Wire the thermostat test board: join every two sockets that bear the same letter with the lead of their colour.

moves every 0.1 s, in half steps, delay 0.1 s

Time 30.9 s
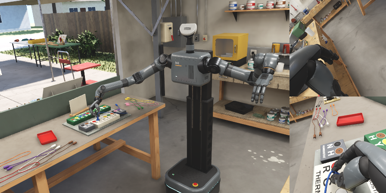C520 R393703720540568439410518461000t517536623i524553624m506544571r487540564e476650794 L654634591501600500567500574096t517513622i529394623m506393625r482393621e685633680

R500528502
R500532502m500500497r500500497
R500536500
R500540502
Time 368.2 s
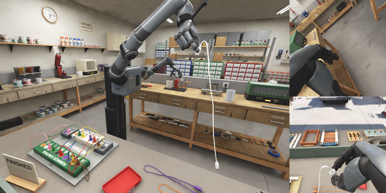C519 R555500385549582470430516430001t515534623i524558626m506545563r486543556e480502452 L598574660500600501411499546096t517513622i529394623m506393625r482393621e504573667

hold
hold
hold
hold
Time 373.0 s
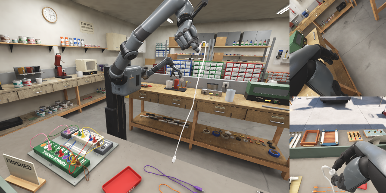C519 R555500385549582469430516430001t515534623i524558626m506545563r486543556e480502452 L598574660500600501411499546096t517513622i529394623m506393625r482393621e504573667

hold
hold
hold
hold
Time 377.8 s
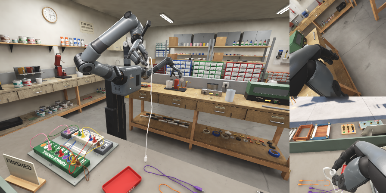C519 R504517411560575473437525427000t514535622i524558625m506545563r486543556e416522437 L598574660499600501411499546096t517513622i529394623m506393625r482393621e504573667

R443580529501498496500e430572531
R468550517502498499500
R481534509507508498500
R483532507511522497500t506513496i499486495e488496511
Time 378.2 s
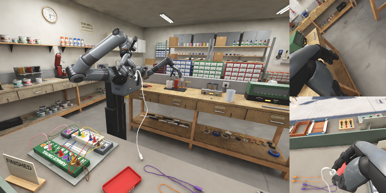C519 R491533417564573474439527426000t514535622i524558625m506545563r486543556e400536443 L598573660500600501411499546096t517513622i529394623m506393625r482393621e504573667

R478542510519538493500t505508498i499492497e490482514
R470554516524552491500t505507498e487478515
R465560519526560489500e486476517
R463564518527562487500t504509497i499489496e487476521
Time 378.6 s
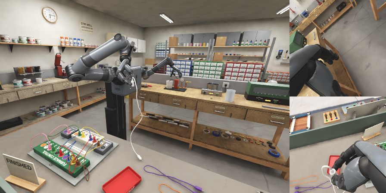C519 R486543419560573467424539448001t515535623i525559625m506545563r486543556e397534446 L598574660500600501411499545096t517513622i529394623m506393625r482393621e504573667

R468568515525562487500t503512496i499488495e487478521
R473574513522562488500t503514496i499486495
R476580511520564489500t504516495i499484494
R478584510518566489500t504517494i498483493
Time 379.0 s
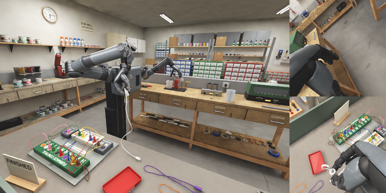C519 R479558422549575455415553495001t515534623i524558625m506545563r486543556e395530450 L598574660500600501411499546096t517513622i529394623m506393625r482393621e504573667

R481590509514564494500i498482492
R479598508510562501500
R479608506504556514500e533492468
R478614504498548529500e560494447
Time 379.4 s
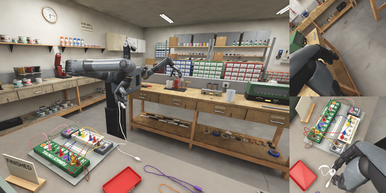C519 R473578423529578445426555539000t515535623i524558625m506545563r486543556e396528450 L598574660500600501411499546096t517513622i529394623m506393625r482393621e504573667

R480618502492538539500
R481620500492530546500
R483608501492518546500
R485592502493508542500
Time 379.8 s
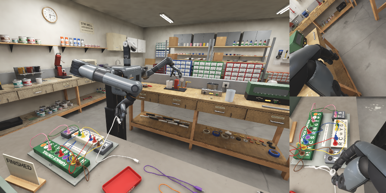C519 R468603424490578438429538559000t515535623i524558625m506545563r486543556e414528436 L598574660500600501411499546096t517513622i529394623m506393625r482393621e504573667

R487570500496504534500e586530464
R489552501498502527500i499484493
R496528501500500515500
R498512501t505513496i499487495
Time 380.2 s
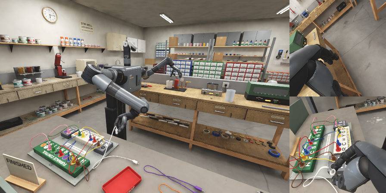C519 R464620424467570437424520562000t514535623i524558625m506545563r486543556e433535428 L598574660500600501411499546096t517513622i529394623m506393625r482393621e503573667

Rt505510497i499488496
Rt504507498i499492497
Rt504507498
hold
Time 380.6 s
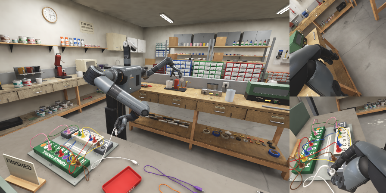C519 R464621424465569437423518562001t516535623i525559625m506545563r486543556e434536427 L598574660500600501411499546096t517513622i529394623m506393625r482393621e503573667

hold
R502498501
R502498501
hold
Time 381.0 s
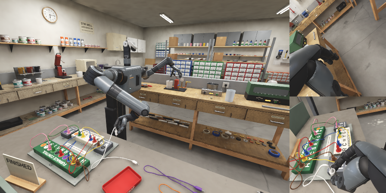C519 R464621424466569437424518562001t516534623i525559625m506545563r486543556e434536427 L598574660500600501411499546096t517513622i529394623m506393625r482393621e504573667

hold
B499500500
B492500500
R500500500 B480500500
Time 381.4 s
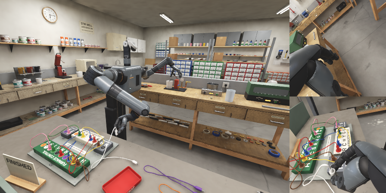C519 R464621424466569437423518562001t516534623i525559625m506545563r486543556e434536427 L598574660500600501411499546096t517513622i529394623m506393625r482393621e503573667

B467500500
B455500500
B446500500
B440500500
